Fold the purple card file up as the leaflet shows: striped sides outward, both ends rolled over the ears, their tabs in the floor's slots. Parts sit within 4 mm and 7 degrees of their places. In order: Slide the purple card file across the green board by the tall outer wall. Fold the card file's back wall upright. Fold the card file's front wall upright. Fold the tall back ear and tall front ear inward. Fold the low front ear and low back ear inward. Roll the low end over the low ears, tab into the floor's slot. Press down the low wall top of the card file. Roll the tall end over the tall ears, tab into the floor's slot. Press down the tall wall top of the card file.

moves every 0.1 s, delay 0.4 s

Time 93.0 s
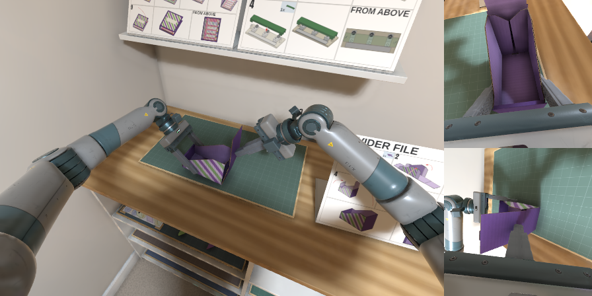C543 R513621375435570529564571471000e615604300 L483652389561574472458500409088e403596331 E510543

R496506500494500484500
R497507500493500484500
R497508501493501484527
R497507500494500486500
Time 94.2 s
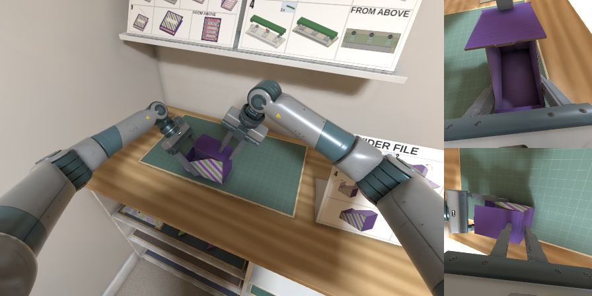C543 R505628380466593515585538463031e593589319 L483655389561575473460500408098e404597331 E510543

R499507499494500487500
R498507499495500487500
hold
hold
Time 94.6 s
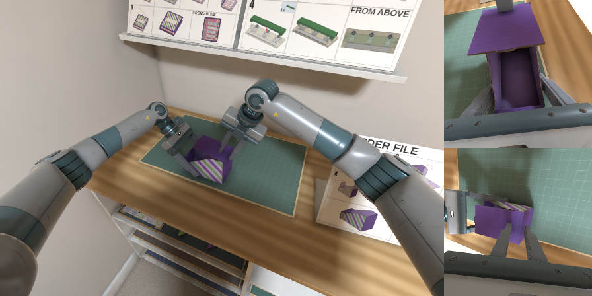C543 R505628380467593515586536463031e592588319 L483655389561574473460500408096e404597331 E510543

hold
hold
hold
R500503499502500505500
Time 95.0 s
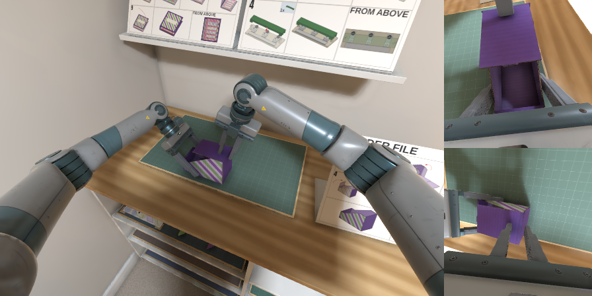C543 R505629380478597510589524462030e585583323 L483655390561574473460500408096e404597331 E510543

R500500499504500511500
R501497499507500516500
R501494498507500517500
R502493498506500513497
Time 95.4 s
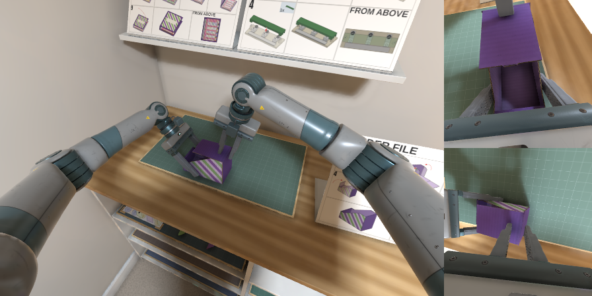C543 R505629380479597510589523462030e585583323 L483655390561575473460500408096e404597332 E510543

hold
hold
hold
hold
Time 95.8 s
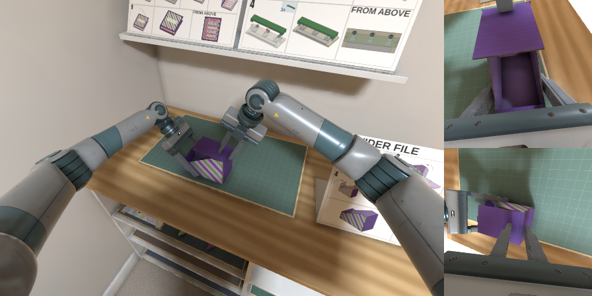C543 R505628380464592516584539463030e592588319 L483655389561574473460500408096e404597331 E510543

hold
hold
hold
hold
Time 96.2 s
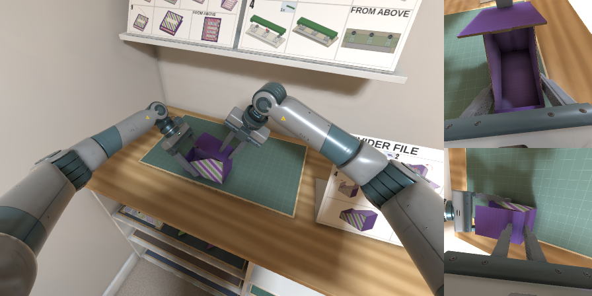C543 R505627380460590518583544464028e596591317 L483655389561574473460500408096e404597331 E510543

R502500498
hold
hold
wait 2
L492486503500500500504
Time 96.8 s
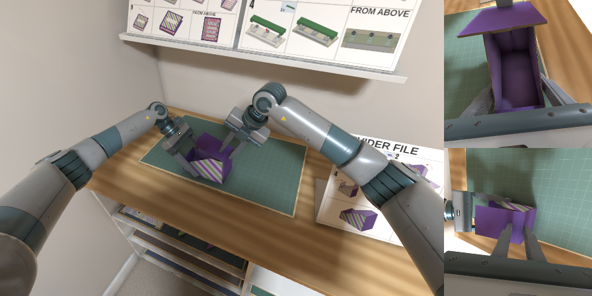C543 R505627380460590517583544464028e596591317 L483655389561574473460500408096e404597331 E510543

L482473507
L472460512
L469457512
L474462511
L481471507
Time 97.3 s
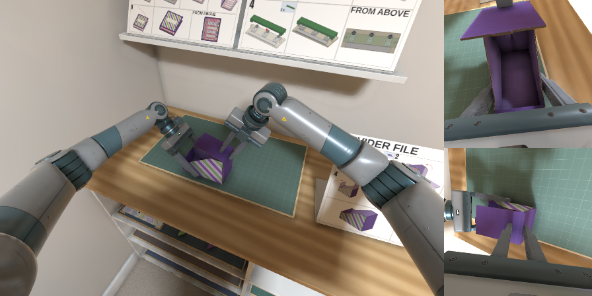C543 R505627380460590517583544464028e596591317 L483655389561574473460500408099e404597331 E510543

L489481504
L495489501500500500465
L500494499
L502497498500500500467
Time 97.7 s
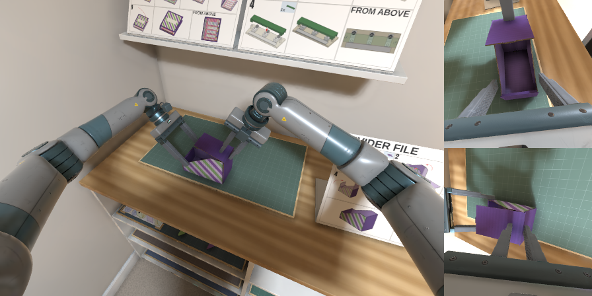C543 R505627380460590517583544464028e596591317 L474643393561574473460500408100e400590332 E510543

L504499497
L505502497
L507507496
L509512495
